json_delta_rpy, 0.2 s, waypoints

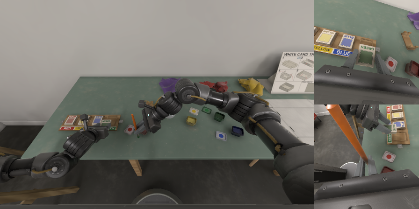R 409 95 151, -20 71 -68, 96 26 0, 10. L 478 290 85, 79 0 -62, 0 -100 0, 51. Base. Head 0 48. Camera 129 0 642, 67 0 -74, 0 -100 0

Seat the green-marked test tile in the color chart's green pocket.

{"right": {"position": {"x": -0.1, "y": -0.1, "z": 0.0}, "grip": 0.00}, "left": {"position": {"x": 10.7, "y": -1.4, "z": -5.1}, "rotation": {"roll": 0.7, "pitch": 0.5, "yaw": -0.2}, "grip": 0.38}, "base": {"forward": -0.1, "left": 0.0, "turn_left": 0.0}}
